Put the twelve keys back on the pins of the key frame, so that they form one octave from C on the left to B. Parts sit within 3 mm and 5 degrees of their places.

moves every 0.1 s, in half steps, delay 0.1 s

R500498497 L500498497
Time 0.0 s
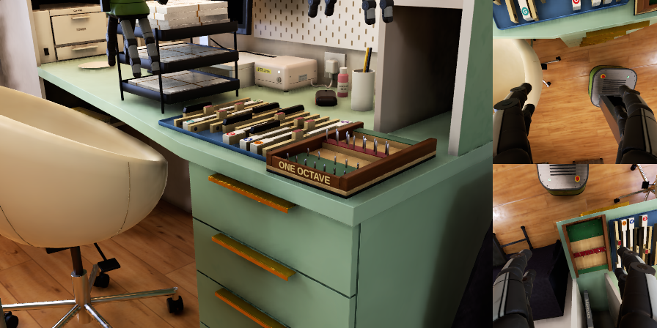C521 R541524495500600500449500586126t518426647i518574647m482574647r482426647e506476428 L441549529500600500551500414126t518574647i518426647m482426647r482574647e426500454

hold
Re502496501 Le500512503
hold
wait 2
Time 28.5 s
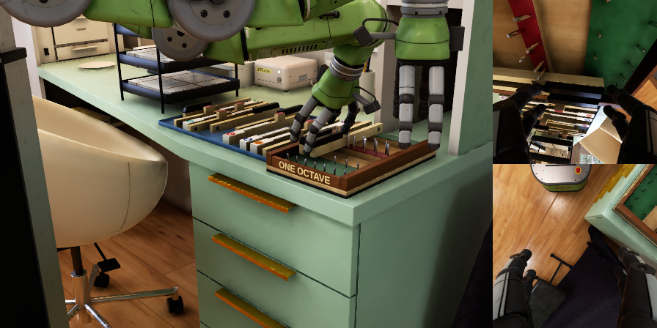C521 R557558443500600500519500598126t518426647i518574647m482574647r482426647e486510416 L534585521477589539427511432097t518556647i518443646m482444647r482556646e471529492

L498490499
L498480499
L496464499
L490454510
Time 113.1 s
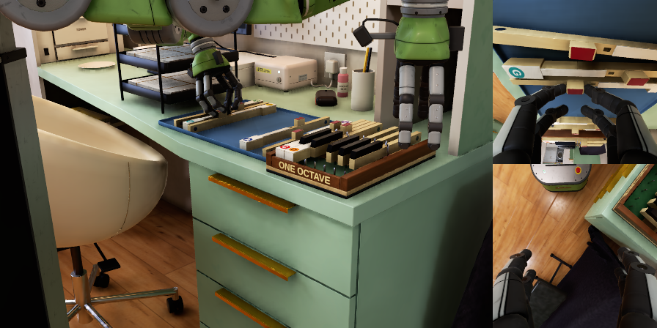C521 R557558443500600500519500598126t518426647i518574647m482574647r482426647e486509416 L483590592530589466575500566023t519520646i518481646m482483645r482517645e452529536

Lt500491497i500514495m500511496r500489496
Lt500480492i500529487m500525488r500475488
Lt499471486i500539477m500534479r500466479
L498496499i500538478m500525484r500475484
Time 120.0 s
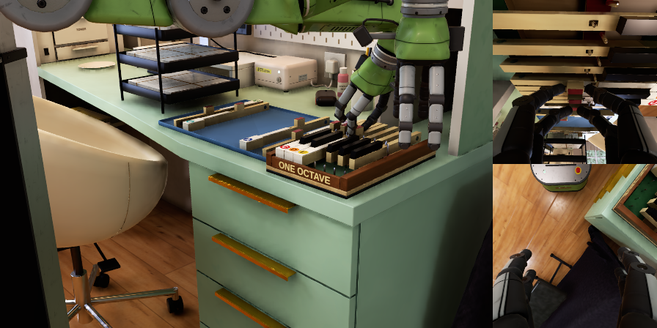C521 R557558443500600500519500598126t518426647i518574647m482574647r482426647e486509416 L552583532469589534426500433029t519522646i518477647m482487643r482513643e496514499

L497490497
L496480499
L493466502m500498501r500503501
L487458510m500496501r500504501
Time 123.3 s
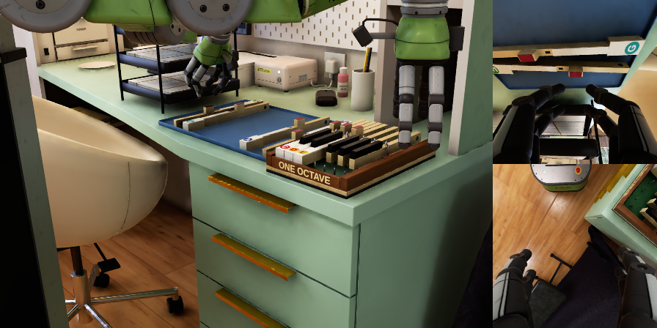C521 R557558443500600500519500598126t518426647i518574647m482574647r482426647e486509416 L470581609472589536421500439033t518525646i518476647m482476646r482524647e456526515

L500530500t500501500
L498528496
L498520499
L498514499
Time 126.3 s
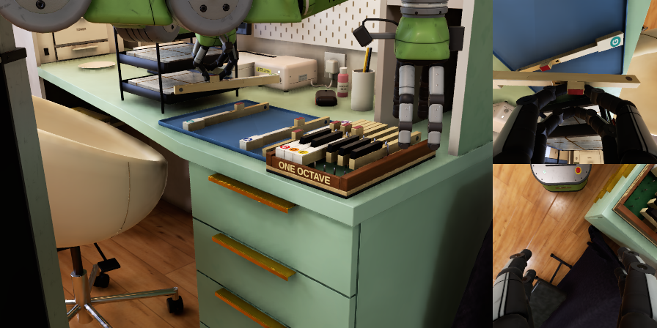C521 R557558443500600500519500598126t518426647i518574647m482574647r482426647e486509416 L477568603487591540405500470019t518518646i518483646m482495641r482505641e454524509

L558500452481566498500
L559502453479566501500
L559502453477566502500
L561502454479566504500
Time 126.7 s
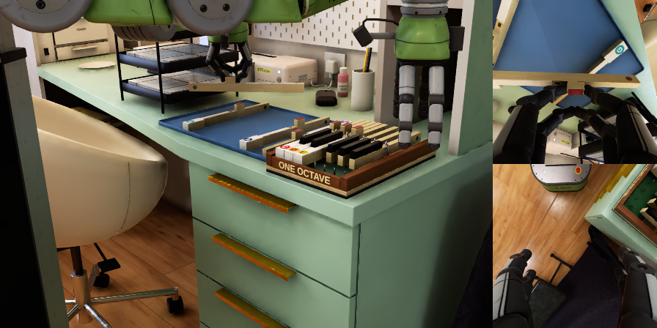C521 R557558443500600500519500598126t518426647i518574647m482574647r482426647e486509416 L490568592504596529402499518019t518518646i518483646m482495641r482505641e453523506

L563500451482568506500
L565500449485568506500
L567500446491568505500
L567498446496568502500
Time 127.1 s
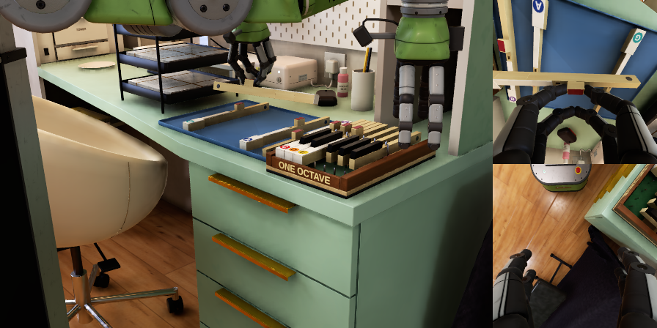C521 R557558443500600500519500598126t518426647i518574647m482574647r482426647e486509416 L504569582510599514422499562019t518518646i518483646m482495641r482505641e456521508

L568498442498568499500
L569498440502568494500
L569498438503568490500
L569496435503566484500
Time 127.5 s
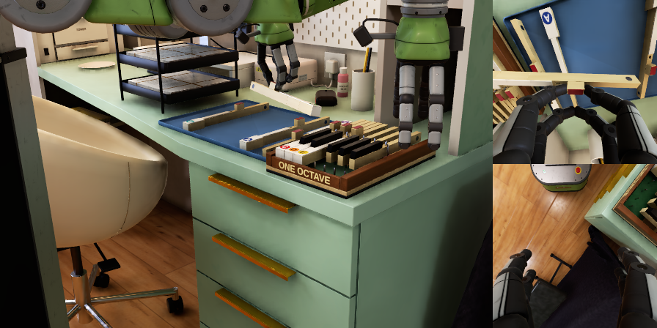C521 R557558443500600500519500598126t518426647i518574647m482574647r482426647e486509416 L519569570517598508461499592019t518518646i518483646m482495641r482505641e459522507

L568496432502566481500
L568496429501564480500
L566496425498564477500
L568496424495564478500
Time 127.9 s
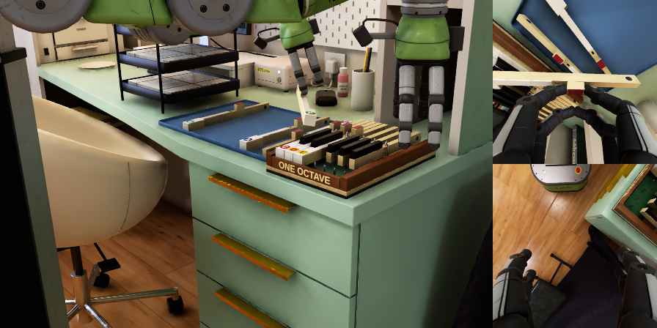C521 R557558443500600500519500598126t518426647i518574647m482574647r482426647e486509416 L534568555530595498508500600019t518518646i518483646m482495641r482505641e460524505

L569496419494564482500
L567496418494562485500
L564498418493558489500
L559502422494552492500
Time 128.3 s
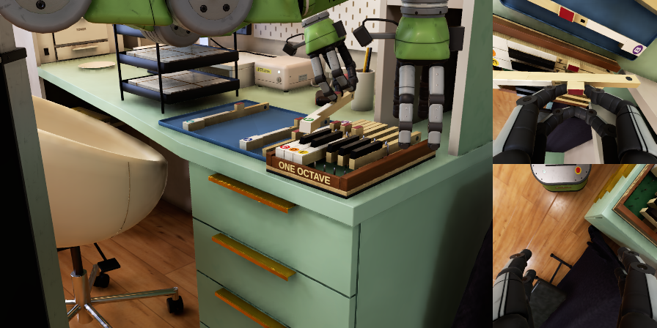C521 R557558443500600500519500598126t518426647i518574647m482574647r482426647e486509416 L549568537536591478552500585019t518518646i518483646m482495641r482505641e464525505

L546510437497540495500
L530518457500528497500
L513518477498514499500
L502516491
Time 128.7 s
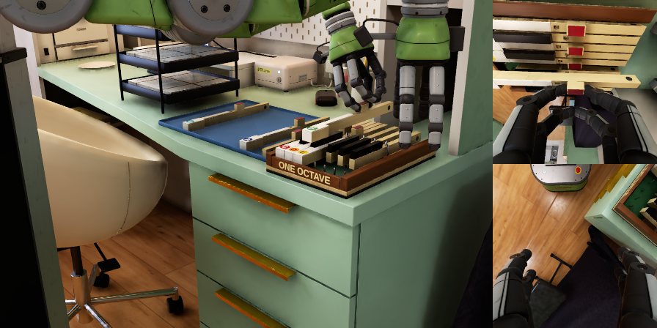C521 R557558443500600500519500598126t518426647i518574647m482574647r482426647e486509416 L559571525531589467573500568019t518518646i518483646m482495641r482505641e472525507

Re503496500 Le502512501
hold
L498498499
hold
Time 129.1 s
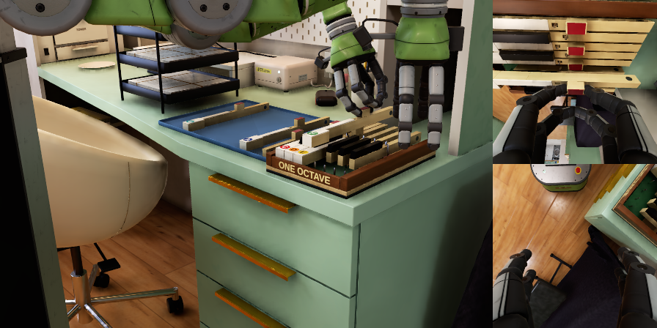C521 R557558443500600500519500598126t518426647i518574647m482574647r482426647e485509416 L559573525531589467573500568019t518518646i518483646m482495641r482505641e473527507

hold
L497502500
L496508499498500499500
L496512499
L498516499
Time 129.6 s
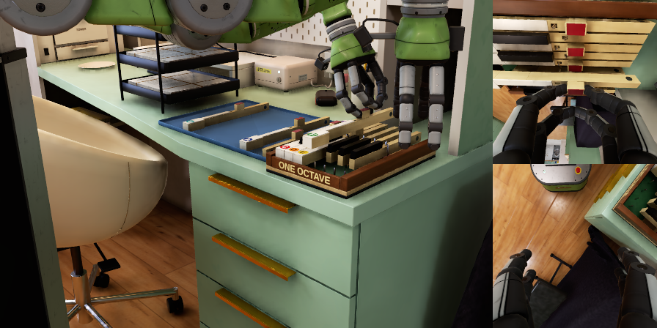C521 R557558443500600500519500598126t518426647i518574647m482574647r482426647e486509416 L559574525531589466573500568019t518518646i518483646m482495641r482505641e473527507

L498516499
L497518497
L498520499
L498520499
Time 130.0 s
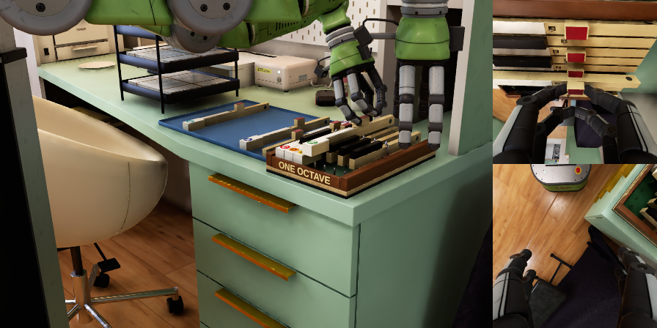C521 R557558443500600500519500598126t518426647i518574647m482574647r482426647e486509416 L559578525531589466573500568019t518518646i518483646m482495641r482505641e472528507

L498516499
L498512499
L498508499
L497508497
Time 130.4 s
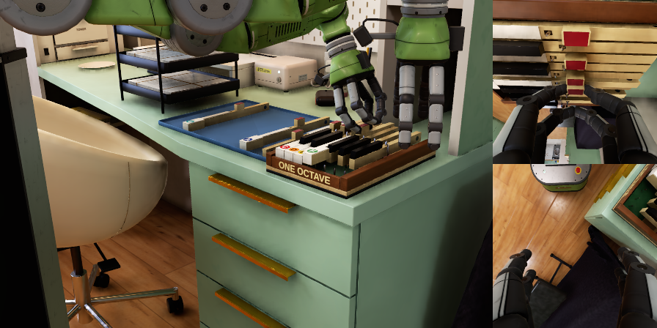C521 R557558443500600500519500598126t518426647i518574647m482574647r482426647e486509416 L559582525531589466573500568019t518518646i518483646m482495641r482505641e472530507

hold
hold
hold
Lt500485495i500521492m500513494r500487494
Lt499500500i500501500m500501500r500499500
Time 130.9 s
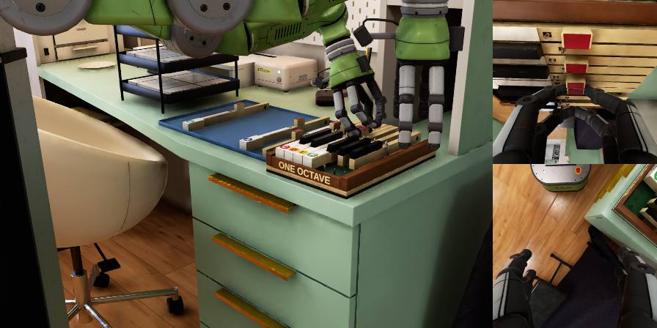C521 R557558443500600500519500598126t518426647i518574647m482574647r482426647e486509416 L559583525532589466573500568019t518518646i518483646m482495641r482505641e472530507

Lt500501500i500499500m500499500r500501500
Lt500501499m500499499r500501499
Lt500501499i500499499m500499499r500501499
Lt500502500i500498500m500498500r500502500
Lt500502500r500502500
Li500498500
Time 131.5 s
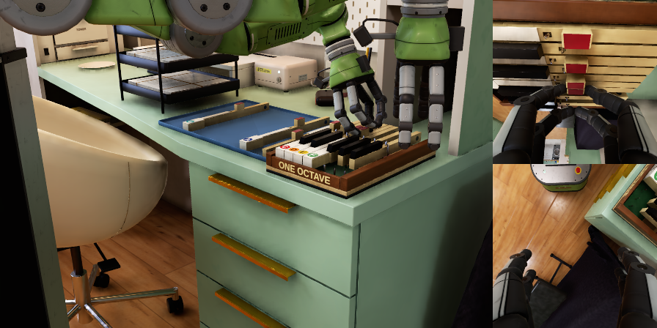C521 R557558443500600500519500598126t518426647i518574647m482574647r482426647e486509416 L559583525531589466573500568026t518522646i518480646m482492642r482508642e472530507

L498494499t501500500m500496501r500504501
L498488499t500498500i500499500
L497476500t500499500m500492502r500507502
L496462502t500500501i500499501m500491503r500508503
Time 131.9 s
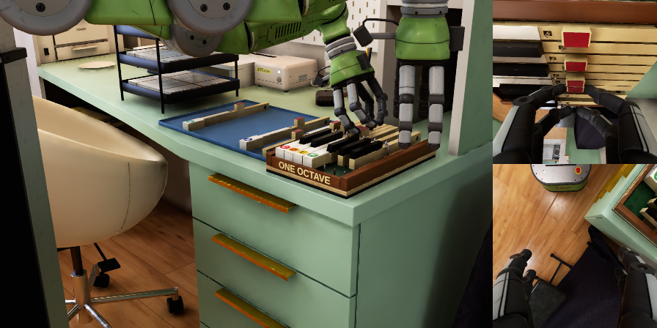C521 R557558443500600500519500598126t518426647i518574647m482574647r482426647e486509416 L559582525531589466573500568027t518522646i518478646m482489643r482512643e472530507

L483456517m500491503r500508503
L462464544i500499500m500494502r500506502
L446478567t500501500m500496501r500504501
L437490580r500503501
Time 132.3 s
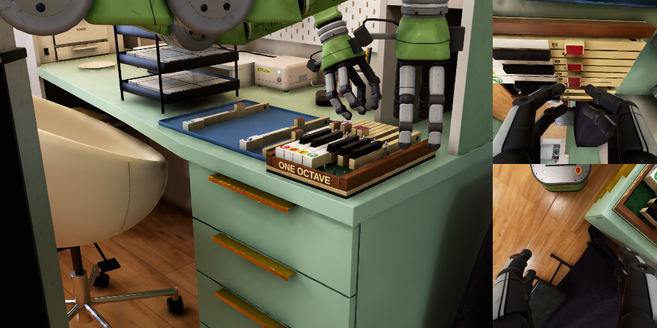C521 R557558443500600500519500598126t518426647i518574647m482574647r482426647e486509416 L554575531532589466573500568029t518522647i518477647m482479646r482520646e471527508

L433496585
L433498585
L433498585
L432498584502502501500
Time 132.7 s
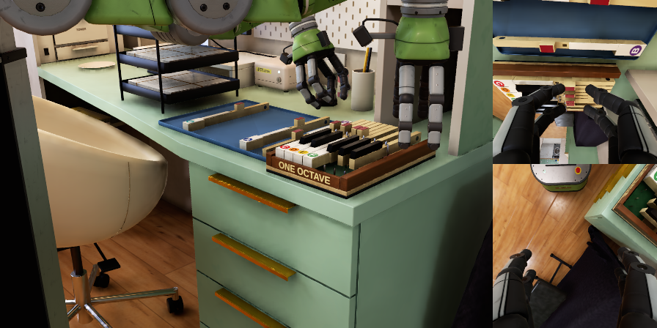C521 R557558443500600500519500598126t518426647i518574647m482574647r482426647e486509416 L540574549532588466573500568030t518523646i518477646m482478646r482522647e468526514

L432498584
L432498584
L433498585502500501500
L433498585
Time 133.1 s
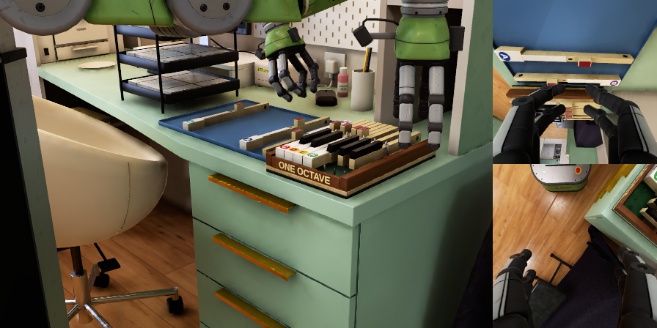C521 R557558443500600500519500598126t518426647i518574647m482574647r482426647e486509416 L526574568531588466574500567030t518523646i518477646m482478646r482522647e466524522

L432498584
L432498584
L433496585
L433498585503502503500
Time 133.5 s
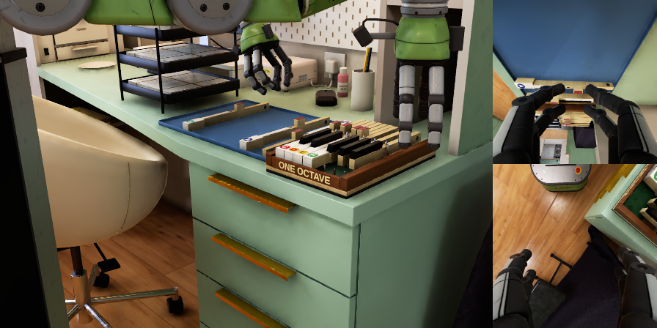C521 R557558443500600500519500598126t518426647i518574647m482574647r482426647e486509416 L512574586531588465574500567030t518523646i518477646m482478646r482522647e464520534

L434498581
L438502576
L447508565
L459514550503500500500
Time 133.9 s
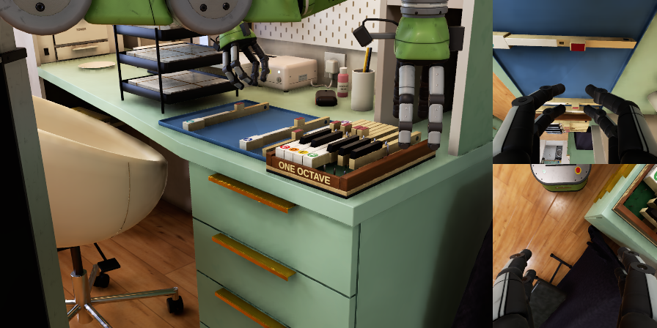C521 R557558443500600500519500598126t518426647i518574647m482574647r482426647e486509416 L499575603530589465575501567030t518523646i518477646m482478646r482522647e461515548

L473518530
L486518514
L495514503
hold
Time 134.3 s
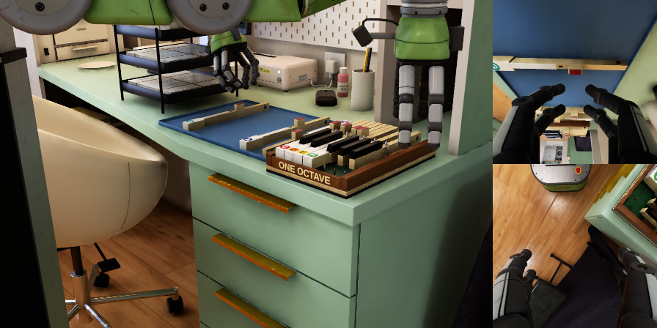C521 R557558443500600500519500598126t518426647i518574647m482574647r482426647e486509416 L494579609530589466575500566030t518523646i518477646m482478646r482522647e459513555

hold
hold
L498512499t500503500i500496500m500496500r500504500
L498526496
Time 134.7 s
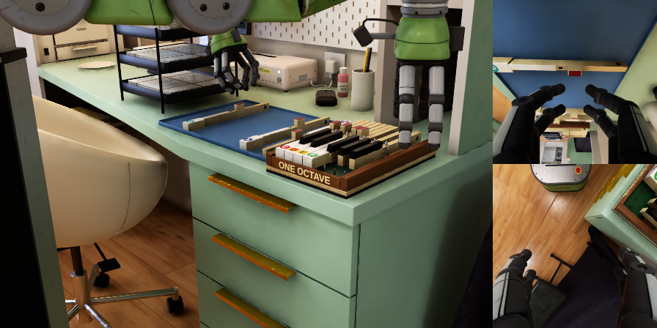C521 R557558443500600500519500598126t518426647i518574647m482574647r482426647e486509416 L494579609530589467575500567030t518523646i518477646m482478646r482523647e459513555

L498532496i500497500
L497530497
L498524499
L498520499
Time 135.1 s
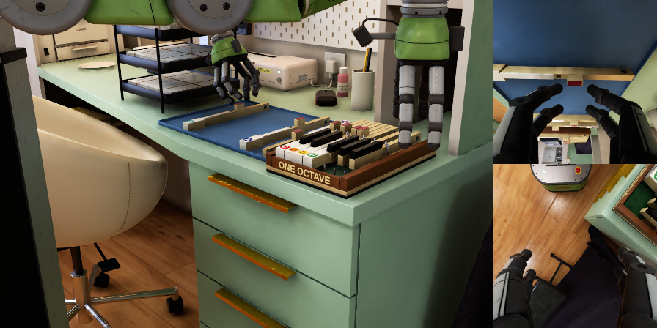C521 R557558443500600500519500598126t518426647i518574647m482574647r482426647e486509416 L494586609530589466575500566036t518526646i518474646m482474646r482526647e459515556

L498514496
L497508497
L498504496
hold
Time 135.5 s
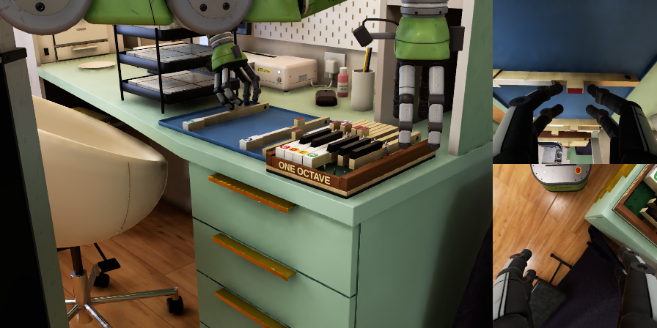C521 R557558443500600500519500598126t518426647i518574647m482574647r482426647e486509416 L494590609530589466575500566036t518526646i518474646m482474646r482526647e459516556

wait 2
Lt500495500i500505500m500505500r500494500
Lt500489500i500511500m500510500r500489500
Lt500497499i500505499m500505499r500494498
Lt500488496i500518494m500518494r500482493
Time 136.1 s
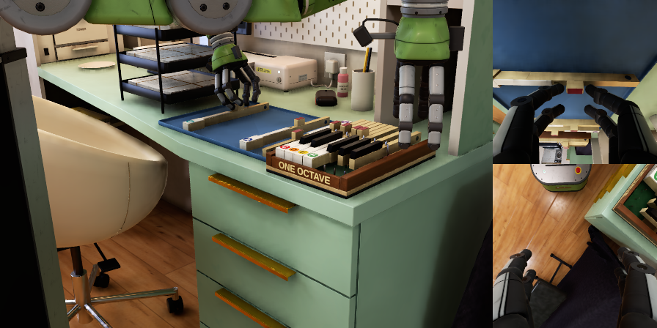C521 R557558443500600500519500598126t518426647i518574647m482574647r482426647e486509416 L494590609530589466575500567027t518521647i518478646m482478646r482522647e459516556

Lt500479490i500530485m500529486r500471485
Lt500473487i500536480m500534481r500467481
L498492499m500522487r500478487
L498486499t500473487i500537480m500522487r500478488
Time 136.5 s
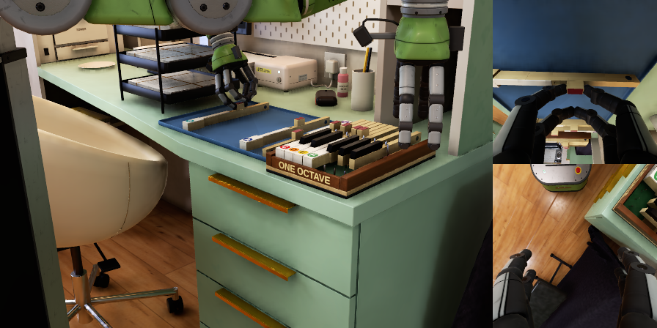C521 R557558443500600500519500598126t518426647i518574647m482574647r482426647e486509416 L494590609530589466575500567020t518518645i518482645m482494640r482505640e459516556

L497472497
L497458497
L499436494e499494492
L506416487e503494487
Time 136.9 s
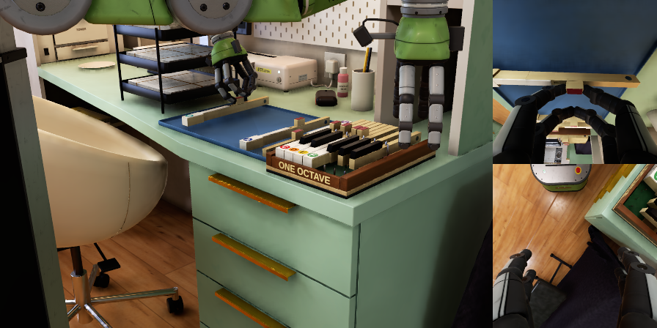C521 R557558443500600500519500598126t518426647i518574647m482574647r482426647e486509416 L494585609530589467575500567019t518517645i518482645m482494641r482504641e459515555

L521416468
Re503508503 L542436442e508496484
L559464419497500500500
L566484409
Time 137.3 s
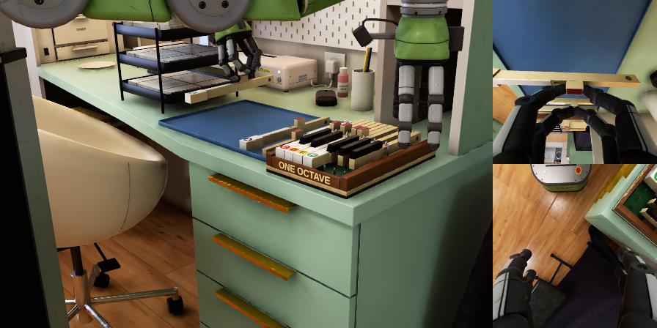C521 R557558443500600500519500598126t518426647i518574647m482574647r482426647e486509416 L499569603530589467575500567019t518517645i518482645m482494641r482504641e460515549

L569496406
L569498406
L567498408
L567500408
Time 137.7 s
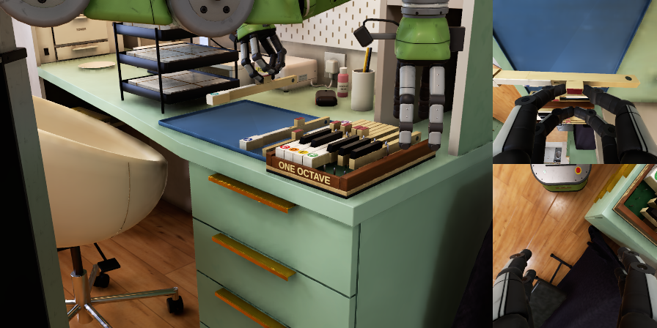C521 R557558443500600500519500598126t518426647i518574647m482574647r482426647e486509416 L513567584530590467574500567019t518517645i518482645m482494641r482504641e464520534

L567500408498498499500
L567498408
L567498408
L566498409
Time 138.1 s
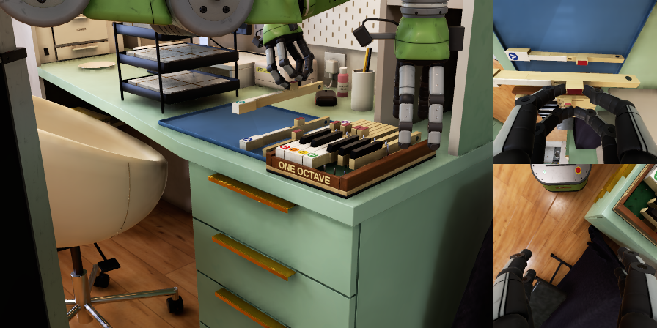C521 R557558443500600500519500598126t518426647i518574647m482574647r482426647e486509416 L528568565530590467574500568019t518517645i518482645m482494641r482504641e466524522

L566498409
L568498411
L567498412
L565498411
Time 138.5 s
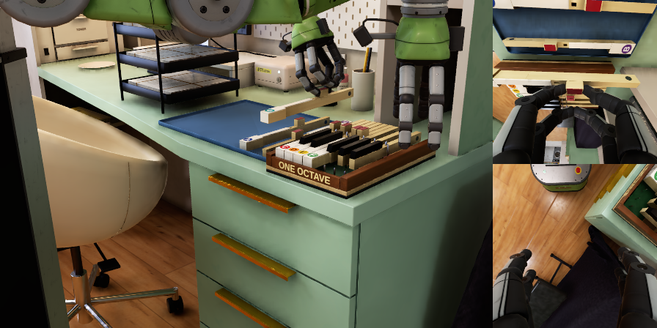C521 R557558443500600500519500598126t518426647i518574647m482574647r482426647e486509416 L543568546530590467574500568019t518517645i518482645m482494641r482504641e469526514

L565498411
L562500414
L554504428
L540514445
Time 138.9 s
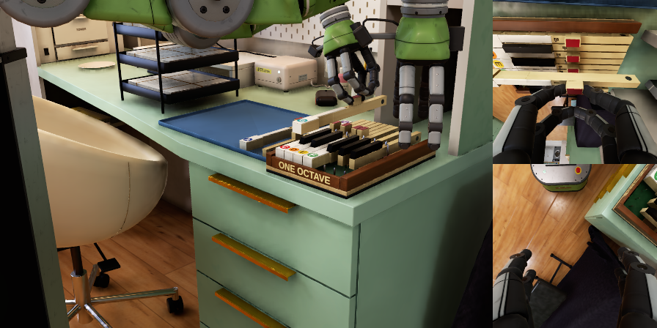C521 R557558443500600500519500598126t518426647i518574647m482574647r482426647e486509416 L557568528530590467574500568019t518517645i518482645m482494641r482504641e474527508

L522520466
L507518485
L498512496
hold
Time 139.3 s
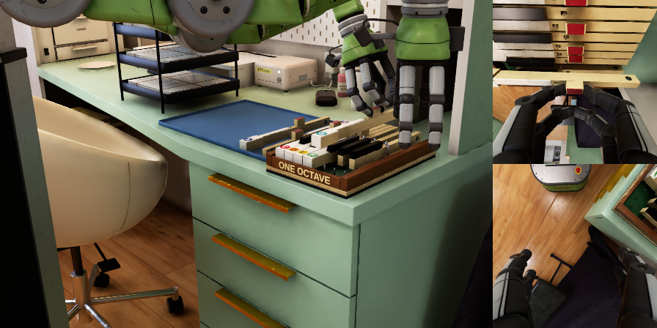C521 R557558443500600500519500598126t518426647i518574647m482574647r482426647e486509416 L563572520530589467574500568019t518517645i518482645m482494641r482504641e476528506

L497500500
L498498499
hold
L498500499498498499500
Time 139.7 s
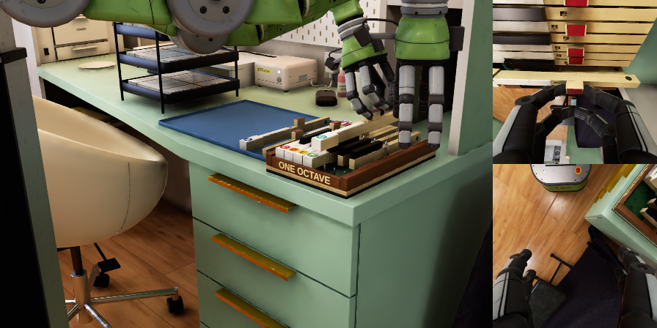C521 R557558443500600500519500598126t518426647i518574647m482574647r482426647e486509416 L563573520531589467574500568019t518517645i518482645m482494641r482504641e476529506

L498504499
L498510499498498499500
L498512499
L498516499
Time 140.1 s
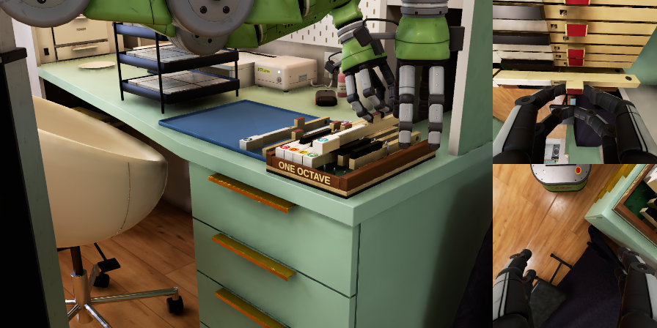C521 R557558443500600500519500598126t518426647i518574647m482574647r482426647e486509416 L563575520532589466573500569019t518517645i518482645m482494641r482504641e475529506

L498518499
L498520499
L497520497
L497518497
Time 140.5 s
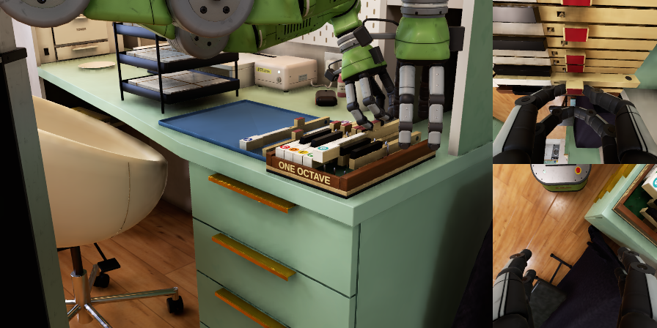C521 R557558443500600500519500598126t518426647i518574647m482574647r482426647e486509416 L564579520532589466573500569019t518517645i518482645m482494641r482504641e475530506

L498514499
L498512499
L498510499
L498504499
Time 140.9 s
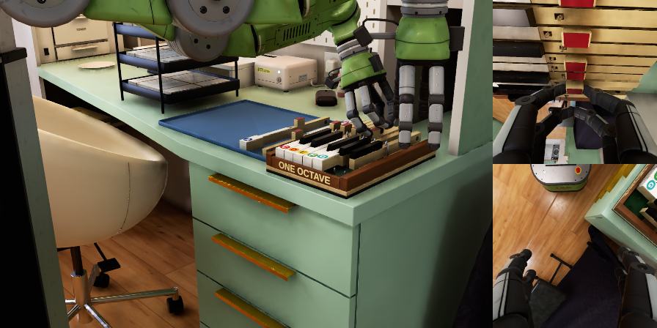C521 R557558443500600500519500598126t518426647i518574647m482574647r482426647e486509416 L564583520532589466573500569019t518517645i518482645m482494641r482504641e475532506

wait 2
Lt500487495i500521492m500512494r500488494
Lt500499500i500501500m500501500r500499500
Lt500501500i500499500m500499500r500501500
Lt500501500i500499500m500499500r500501500
Lt500501499i500499499m500499499r500501499
